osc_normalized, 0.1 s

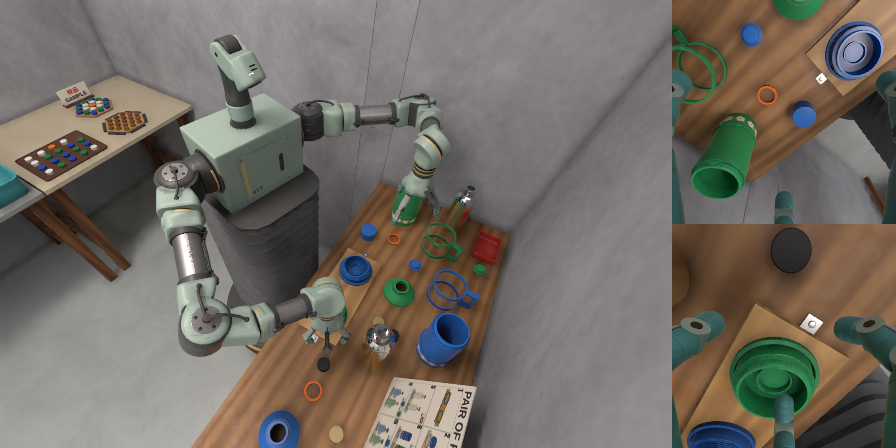R 471 -112 97, 0 0 -100, -96 -29 0, 91, tips 0 -58 147, 44 26 146, -45 26 147. L 429 297 311, 0 0 -100, 0 -100 0, 142, tips 0 82 147, 71 -41 147, -71 -41 147. Base. Camera 698 -355 1025, -42 47 -78, 71 70 4

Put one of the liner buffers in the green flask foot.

[0.065, -0.079, -0.030, 0.000, 0.000, 0.000, -0.02, 0.000, 0.020, 0.000, -0.016, -0.012, 0.000, 0.023, -0.013, 0.000, 0.000, 0.000, 0.000, 0.000, 0.000, 0.000, -1.00, 0.000, 0.000, 0.000, 0.000, 0.000, 0.000, 0.000, 0.000, 0.000, 0.000, 0.000, 0.000]
